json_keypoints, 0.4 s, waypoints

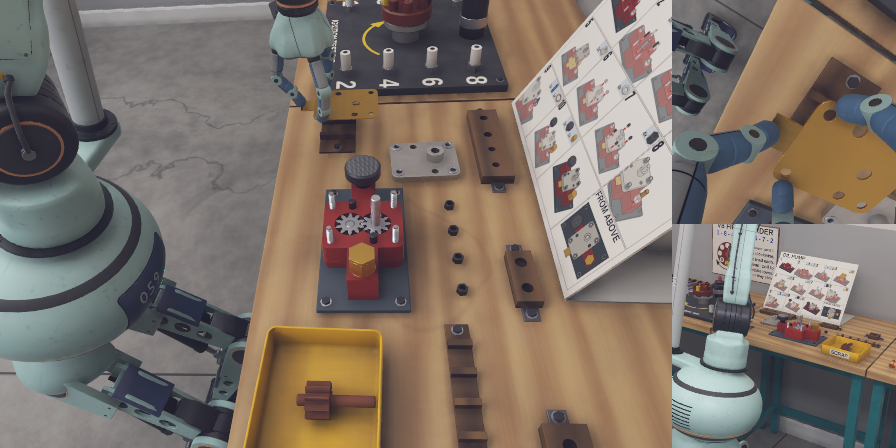R 269 252 892, 0 0 -100, 99 13 0, 58, tips 0 -12 146, 43 24 147, -43 24 147. Base. Camera 467 -460 1359, -16 67 -72, 98 17 -7
{"arm": {"points": [269.1, 252.0, 1012.3, 230.2, 247.2, 892.4, 307.3, 257.2, 892.2], "thumb": [0.0, -12.4, 145.5], "index": [42.9, 23.7, 146.7], "middle": [-43.1, 23.6, 146.6]}, "base": [0.0, 0.0, 0.000]}

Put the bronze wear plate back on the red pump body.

{"arm": {"points": [281.4, 197.1, 1058.9, 249.9, 193.1, 938.9, 312.5, 201.3, 938.8], "thumb": [0.0, -6.4, 142.9], "index": [31.9, 18.0, 145.4], "middle": [-32.1, 18.0, 145.3]}, "base": [-0.1, 0.2, 0.000]}
